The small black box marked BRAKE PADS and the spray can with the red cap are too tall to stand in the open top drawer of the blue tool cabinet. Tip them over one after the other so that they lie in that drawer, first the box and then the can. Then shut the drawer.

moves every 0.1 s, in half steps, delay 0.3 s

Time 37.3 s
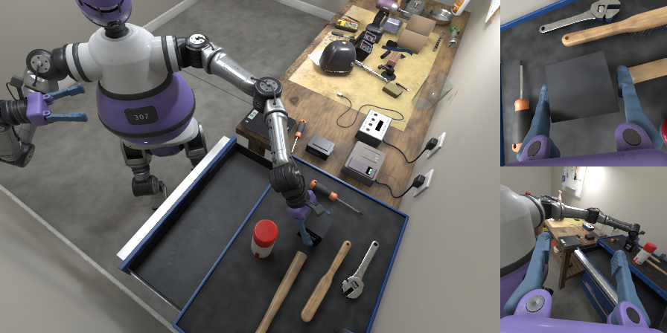C558 R387642392593508535535502406100e296705391 L560701321555573460442500419099e519660423

hold
hold
L500496500
L500490500
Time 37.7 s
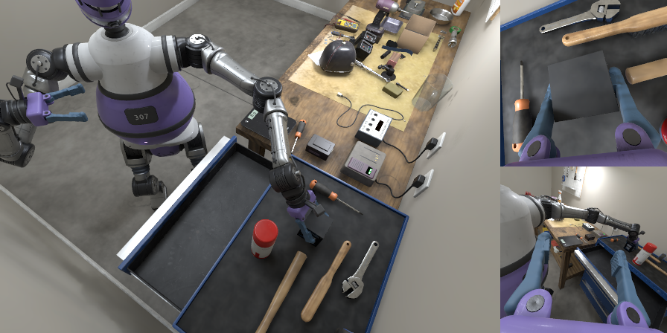C558 R387642392593508535535502406100e296705391 L560701321555573460442500419078e519660423

L497474500
L494458503
L491446506
L489442508
L489450508
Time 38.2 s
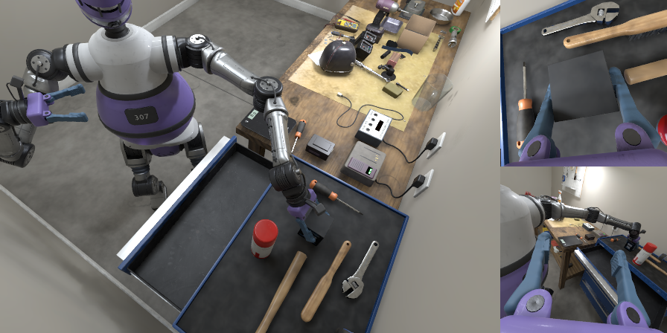C558 R387642392593508535535502406100e296705391 L559696321555573460441500419078e520658423

L491466506
L494480503
hold
hold
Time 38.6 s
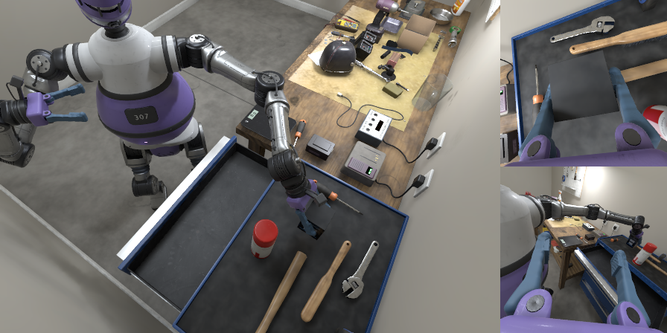C558 R387642392593508535535502406100e296705391 L557686323555573460441500419078e521654424

hold
L493498504500498503500
L483496508498494510500
L470492515497488517500
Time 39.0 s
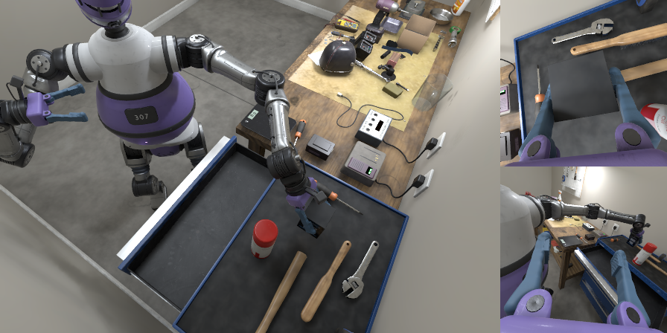C558 R387642392593508535535502406100e296705391 L557685323555573460442500419078e521654424

L460492522497482523500e504486507
L454492525495480527500
L450490526494480528500
L449490528495480530500
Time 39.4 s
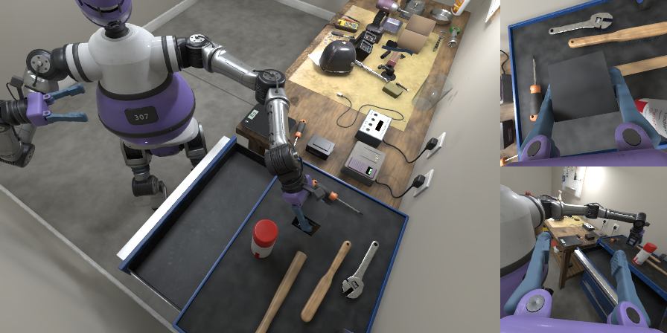C558 R387642392593508535535502406100e296705391 L550684326550579463449492414078e521652426

L450492526495478530500
L449492525495478530500
L449492525495480530500
L449490525495480530500
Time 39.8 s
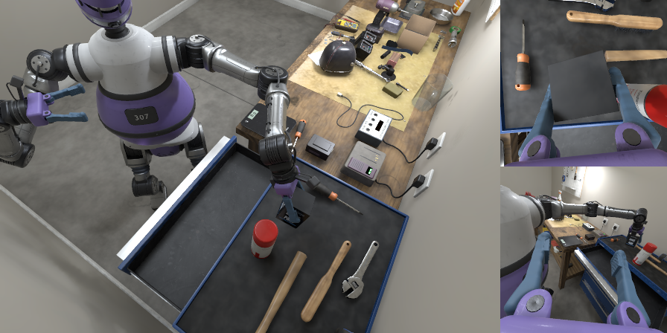C558 R387642392593508535535502406100e296705391 L539683332537586466467478408078e524652428

L450490526495478530500
L447490526495478530500
L449492525495480530500
L449494525495480530500
